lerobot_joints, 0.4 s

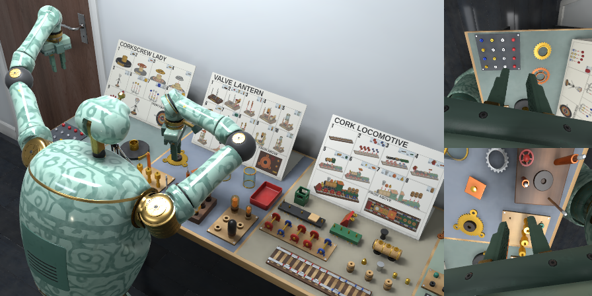R joints 128 21 -88 106 -107 114 -62, 455 -42 169, 0 0 -100, -94 -35 0, 30. L joints 152 57 -116 48 163 -154 -53, 516 579 284, -1 1 -100, 97 -26 -1, 28. Torso joints 168. Base. Camera -683 -953 1299, 67 43 -60, 55 -84 2
{"right_j1.pos": 127.7, "right_j2.pos": 21.0, "right_j3.pos": -88.3, "right_j4.pos": 106.3, "right_j5.pos": -106.7, "right_j6.pos": 114.2, "right_j7.pos": -62.3, "right_grip.pos": 27, "left_j1.pos": 151.7, "left_j2.pos": 57.3, "left_j3.pos": -116.0, "left_j4.pos": 47.6, "left_j5.pos": 163.1, "left_j6.pos": -153.9, "left_j7.pos": -53.4, "left_grip.pos": 25, "t1.pos": 168.4, "forward.pos": 0.0, "left.pos": 0.0, "turn_left.pos": 0.0}

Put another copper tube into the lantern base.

{"right_j1.pos": 125.4, "right_j2.pos": 1.3, "right_j3.pos": -88.0, "right_j4.pos": 87.3, "right_j5.pos": -109.7, "right_j6.pos": 114.0, "right_j7.pos": -54.5, "right_grip.pos": 27, "left_j1.pos": 151.6, "left_j2.pos": 57.2, "left_j3.pos": -116.0, "left_j4.pos": 47.5, "left_j5.pos": 163.1, "left_j6.pos": -153.8, "left_j7.pos": -53.4, "left_grip.pos": 25, "t1.pos": 168.8, "forward.pos": 0.0, "left.pos": 0.0, "turn_left.pos": 0.0}
